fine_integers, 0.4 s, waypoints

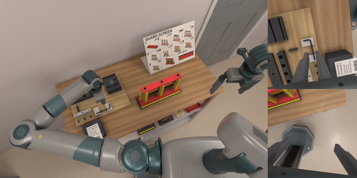R 379 -203 379, 0 0 -100, 0 -100 0, 128. L 415 450 184, 0 -1 -100, -94 -35 0, 19. Base. Camera 24 229 1084, 46 3 -89, 1 -100 -3
37925,-20252,37886,-31392,47,59,12800,41492,44952,18426,25772,-17821,82,1901,0,0,0

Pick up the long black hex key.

37977,-20236,37870,-31402,49,58,12800,40395,48370,9088,26323,-16978,47,1901,-6,2,-2
